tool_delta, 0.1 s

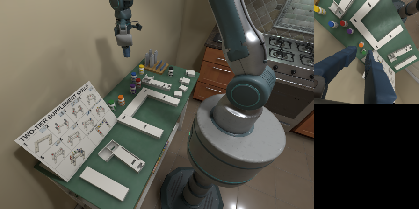R -138 447 781, 0 100 0, 13 0 -99, 26. Base. Camera 844, 3 72 69, 100 -4 0

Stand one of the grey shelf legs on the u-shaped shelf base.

R483494526501499484500
